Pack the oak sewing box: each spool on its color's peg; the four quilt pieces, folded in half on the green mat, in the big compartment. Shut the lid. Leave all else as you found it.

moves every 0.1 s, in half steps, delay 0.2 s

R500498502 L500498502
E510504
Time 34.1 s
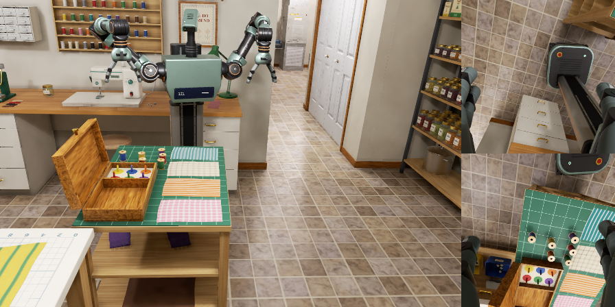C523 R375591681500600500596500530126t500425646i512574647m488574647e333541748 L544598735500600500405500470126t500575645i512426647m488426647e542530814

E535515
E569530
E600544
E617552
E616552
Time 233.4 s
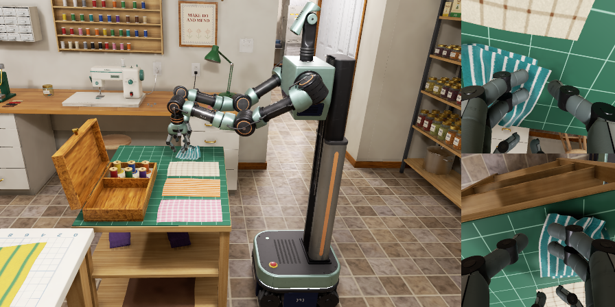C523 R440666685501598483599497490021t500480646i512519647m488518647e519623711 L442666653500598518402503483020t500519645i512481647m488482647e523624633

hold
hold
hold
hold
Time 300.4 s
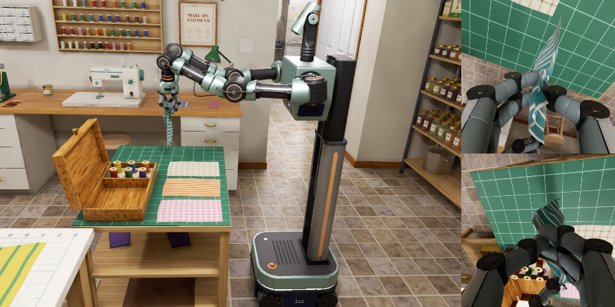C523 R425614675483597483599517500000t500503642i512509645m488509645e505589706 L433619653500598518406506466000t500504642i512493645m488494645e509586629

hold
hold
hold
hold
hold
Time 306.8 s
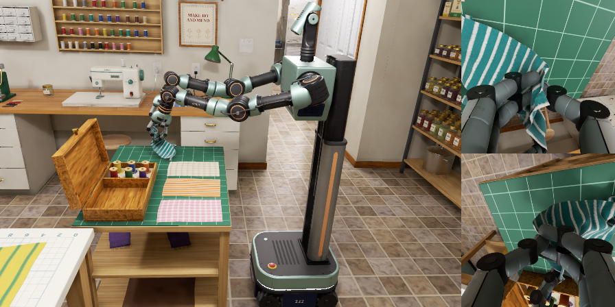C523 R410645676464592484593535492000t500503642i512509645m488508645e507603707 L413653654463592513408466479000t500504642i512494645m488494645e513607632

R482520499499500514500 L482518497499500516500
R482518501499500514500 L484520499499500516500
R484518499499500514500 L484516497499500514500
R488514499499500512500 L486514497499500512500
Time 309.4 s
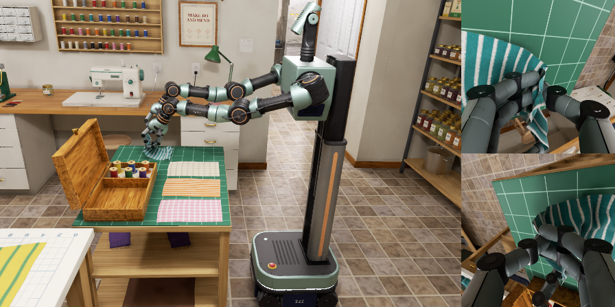C523 R403652675452586483588547491000t500504642i512509645m488508645e509607707 L406662653449585512415452480000t500504642i512494645m488494645e515611631

R530502500499500484500 L522500499501500490500
R530502500499498484500 L520500497501500490500
R530504500499498484500 L520502497501500490500
R528504500499500484500 L518500497500500492500
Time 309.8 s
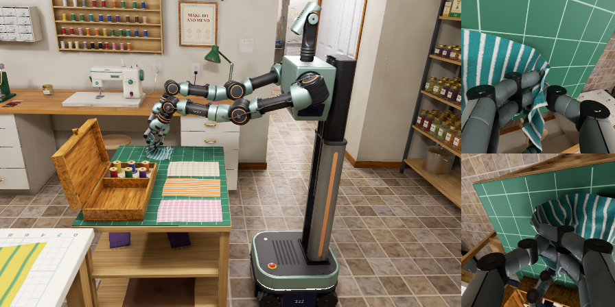C523 R409653675462591482593537491000t500504642i512509645m488508645e508606708 L409662653455588513412458480000t500504642i512494645m488494645e515611631

R528508500499500486500 L520502497500500492500
R530510500501500488500 L520504497500500494500
R530510500501500490500 L518504497500500494500
R528512500501500490500 L518506497500500494500
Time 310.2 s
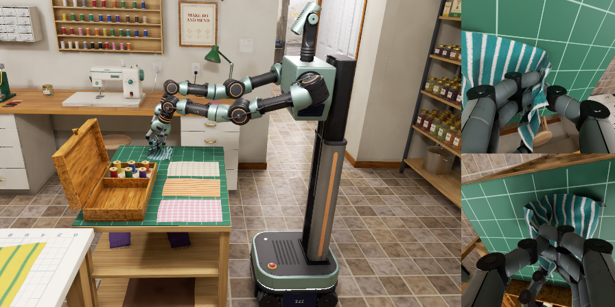C523 R414655675472594481596526491000t500503642i512509645m488508645e507604708 L412663653460591513409463480000t500504642i512494645m488494645e515611631

R526514500500500492500 L518504497500500494500
R524514499500500492500 L518508497500500494500
R524516499501500490500 L516506497500500494500
R524518499501500490500 L514508497500500494500
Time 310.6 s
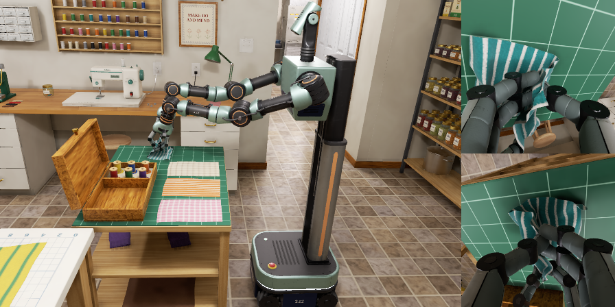C523 R419659674478596481598520491000t500503642i512509645m488508645e508607708 L415665652464592513408467479000t500504642i512494645m488494645e515613631

R522520499500500492500 L514508499500500494500
R520520499500498492500 L514508499500500494500
R520520501 L514508497500500496500
R518518501500500496500 L514510497500500496500
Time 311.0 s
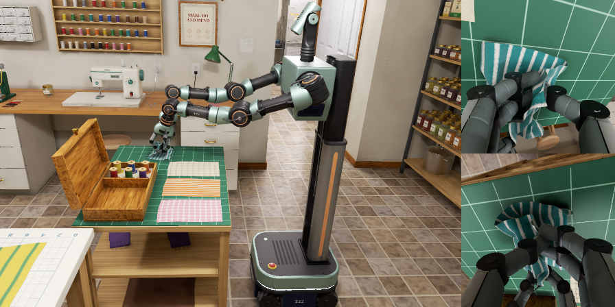C523 R423663674485597482599514491000t500503642i512509645m488508645e509608707 L418667652469594514406472479000t500504642i512494645m488494645e515613630

R520522499500500496500 L514510499500500496500
R516518499500500496500 L512508499500500496500
R516522501500500496500 L512510499500500496500
R512514501 L510508499
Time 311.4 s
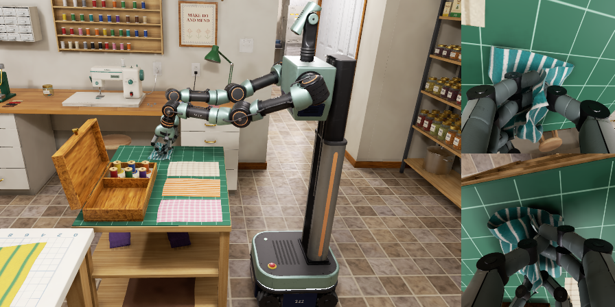C523 R426668674488598482599510492000t500503642i512509645m488508645e509609707 L420670652472595514406475479000t500504642i512494645m488494645e516613630

R512510501500500498500 L508504498
R508504500 L506500498500500498500
hold
hold
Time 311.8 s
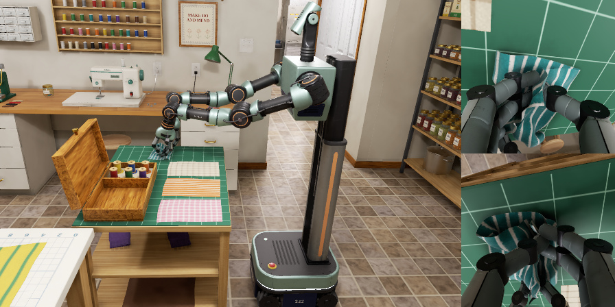C523 R427671674491598482599508492000t500503642i512509645m488508645e510611707 L421672651473595514405476479000t500504642i512494645m488494645e516614630

hold
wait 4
L506496500
hold
hold
